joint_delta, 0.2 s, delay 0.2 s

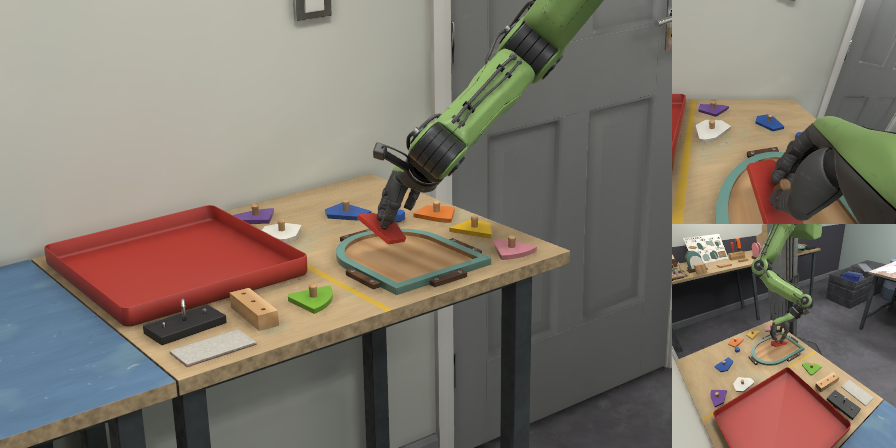R joints -19 41 91 -103 158, 216 -551 84, 9 -41 -91, -85 -51 15, 7, tips 15 36 124, 24 56 125, 6 58 126, -10 41 62. Torso joints 860. Base. Camera 1661 488 727, -74 -58 -34, -61 79 -4

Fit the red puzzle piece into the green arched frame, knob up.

R610425430460502493t500504499i500499500m500497498r500500499 B500500500
